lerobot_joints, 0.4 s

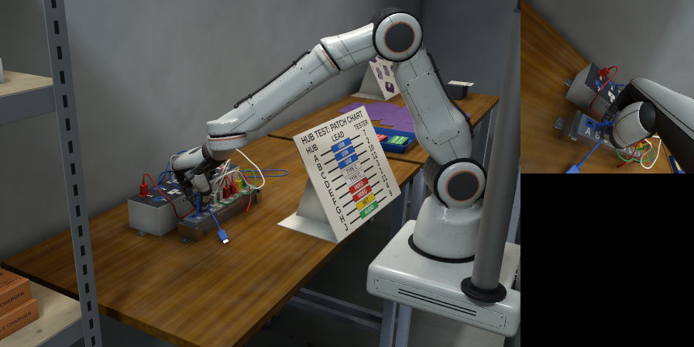R joints -32 21 106 -77 53 68, 651 189 957, 7 -30 -95, 97 -20 13, 0, tips 19 51 176, 24 76 177, 9 64 90, -14 61 79, -31 59 72. Torso joints 506. Base. Camera -199 1270 1560, 49 -80 -36, -85 -52 1
{"j1.pos": -31.7, "j2.pos": 21.2, "j3.pos": 106.1, "j4.pos": -77.3, "j5.pos": 53.3, "j6.pos": 68.4, "grip.pos": 0, "thumb_x.pos": 18.9, "thumb_y.pos": 51.0, "thumb_z.pos": 176.0, "index_x.pos": 24.0, "index_y.pos": 76.1, "index_z.pos": 176.6, "middle_x.pos": 9.2, "middle_y.pos": 63.7, "middle_z.pos": 89.6, "ring_x.pos": -14.2, "ring_y.pos": 60.7, "ring_z.pos": 79.2, "little_x.pos": -31.2, "little_y.pos": 59.4, "little_z.pos": 72.1, "t1.pos": 506.5, "forward.pos": 0.0, "left.pos": 0.0, "turn_left.pos": 0.0}

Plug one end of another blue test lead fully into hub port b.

{"j1.pos": -31.2, "j2.pos": 20.5, "j3.pos": 107.7, "j4.pos": -78.0, "j5.pos": 50.5, "j6.pos": 68.8, "grip.pos": 0, "thumb_x.pos": 24.7, "thumb_y.pos": 84.0, "thumb_z.pos": 162.9, "index_x.pos": 28.5, "index_y.pos": 47.0, "index_z.pos": 163.6, "middle_x.pos": 9.2, "middle_y.pos": 63.0, "middle_z.pos": 89.7, "ring_x.pos": -14.2, "ring_y.pos": 60.7, "ring_z.pos": 80.2, "little_x.pos": -30.7, "little_y.pos": 59.3, "little_z.pos": 72.2, "t1.pos": 506.3, "forward.pos": 0.0, "left.pos": 0.0, "turn_left.pos": 0.0}
